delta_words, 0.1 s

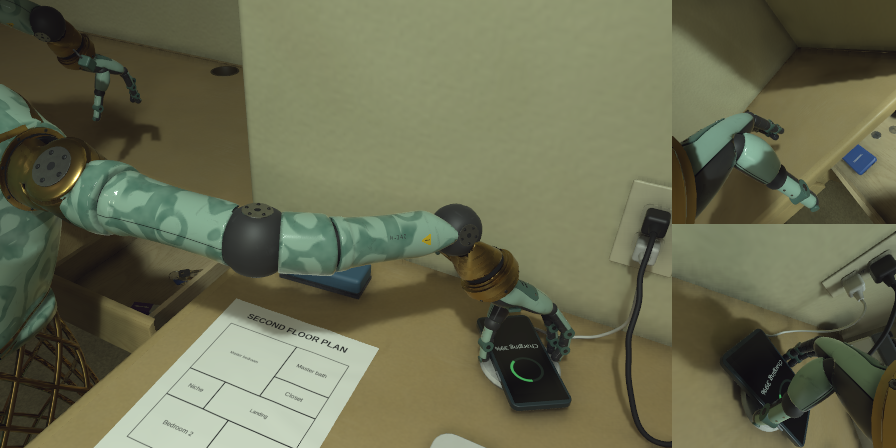R 229 547 545, 2 99 -15, 99 0 11, 74, tips 12 -4 104, 17 83 105, 3 83 105. L -409 469 1098, 0 100 0, -49 0 -87, 81, tips 13 10 103, 18 -89 104, 3 -89 105. Camera 769, 1 55 83, 100 -1 0

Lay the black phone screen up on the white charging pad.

R up 12 tipaway 0 open 6t500494499i500504500m500509499 L right 0
